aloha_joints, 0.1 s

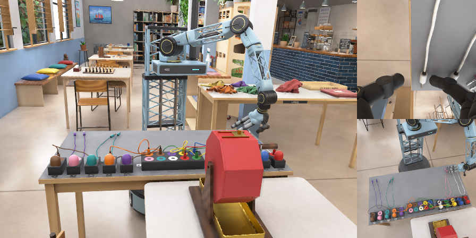R joints -46 69 -18 86 41 55 104, 544 413 15, -42 3 -91, -17 -98 4, 47, tips 0 -35 159, 30 125 157, 0 35 163, -30 125 157. Torso joints 641. Base. Camera 1984 -549 614, -91 29 -31, 30 95 4
[-0.806, 1.198, -0.313, 1.504, 0.717, 0.962, 1.819, 0.31, 0.000, -0.035, 0.159, 0.030, 0.125, 0.157, 0.000, 0.035, 0.163, -0.030, 0.125, 0.157, 0.641, 0.000, 0.000, 0.000]

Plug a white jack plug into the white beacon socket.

[-0.803, 1.203, -0.312, 1.513, 0.716, 0.954, 1.813, 0.23, 0.000, -0.033, 0.158, 0.030, 0.125, 0.157, 0.000, 0.025, 0.160, -0.030, 0.125, 0.157, 0.641, 0.000, 0.000, 0.000]
